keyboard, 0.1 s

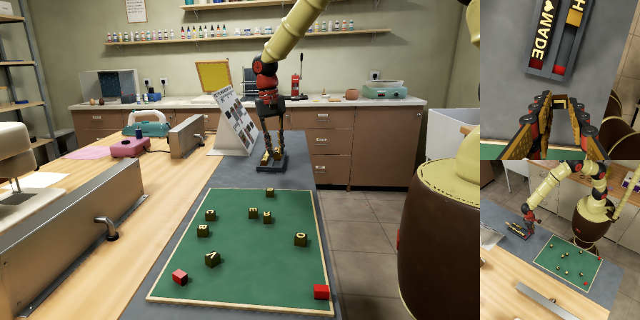R 111 303 1010, 12 99 -1, 99 -12 10, 23. Base. Camera 400, -1 32 95, 100 4 0

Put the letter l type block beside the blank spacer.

> d3 f3 w26 e4 l1 x6
